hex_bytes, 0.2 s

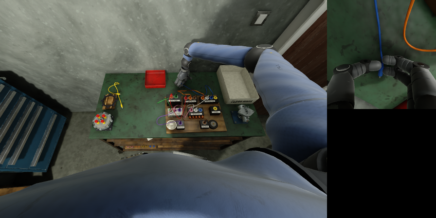R 165 919 741, -1 100 1, -78 0 -63, 2, tips 0 -12 156, 15 11 157, -15 14 157. Base. Head 0 62. Camera 1738, 0 89 47, 100 0 0

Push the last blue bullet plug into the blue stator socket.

8008008008068047FEFFF8008187FE8007EF8018007F27FE800800800800800
